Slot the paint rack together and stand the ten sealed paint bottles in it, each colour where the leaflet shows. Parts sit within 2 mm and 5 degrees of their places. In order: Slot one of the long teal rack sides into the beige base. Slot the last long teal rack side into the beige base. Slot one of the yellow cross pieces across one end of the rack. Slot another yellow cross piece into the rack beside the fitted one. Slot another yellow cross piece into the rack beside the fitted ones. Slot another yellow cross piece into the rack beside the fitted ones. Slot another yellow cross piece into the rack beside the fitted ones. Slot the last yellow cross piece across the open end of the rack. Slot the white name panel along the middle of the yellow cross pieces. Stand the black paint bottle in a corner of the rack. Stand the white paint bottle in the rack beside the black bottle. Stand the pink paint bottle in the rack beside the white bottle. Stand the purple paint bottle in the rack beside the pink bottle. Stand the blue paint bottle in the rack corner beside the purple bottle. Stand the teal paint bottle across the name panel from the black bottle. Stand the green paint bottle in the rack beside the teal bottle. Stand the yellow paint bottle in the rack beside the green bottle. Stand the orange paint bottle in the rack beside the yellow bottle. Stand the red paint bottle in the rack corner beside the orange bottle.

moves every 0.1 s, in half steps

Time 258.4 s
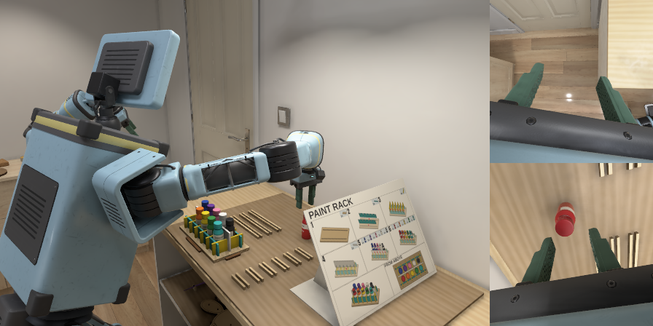C518 R556624523499600500417499445046e525561452 L382577612538582543538529412070e295571584

R519500499
hold
hold
hold
R501514502
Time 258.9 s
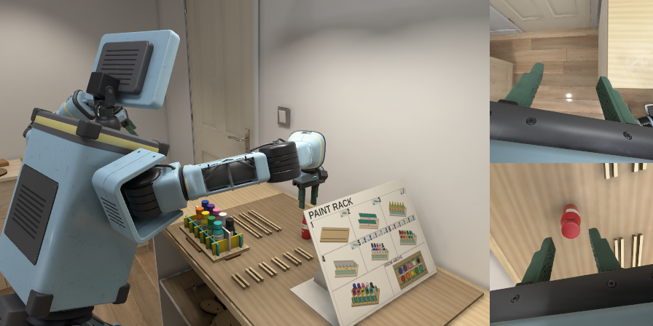C518 R558624523500600500417500445046e525562453 L382577612538582543538529412070e295571584

R501528502
R501540502
R501544502
R498536501
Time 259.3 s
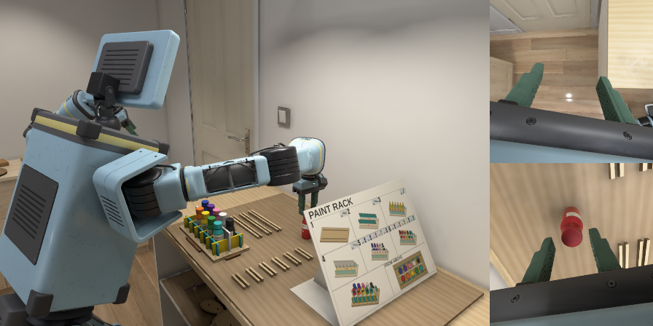C518 R558632523500600500417500445046e526565454 L382577612538582543538529412070e295571584

R500524500
R500512500
hold
hold
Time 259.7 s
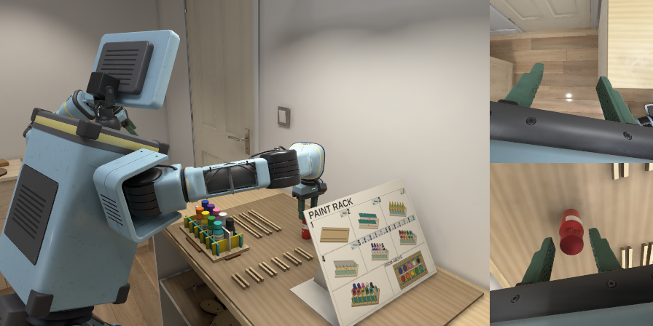C518 R558635523500600500417500445046e526567454 L382577612538582543538529412070e295571584

R500500500502500499460
R500500500502500499460
R500498500500500500464
hold
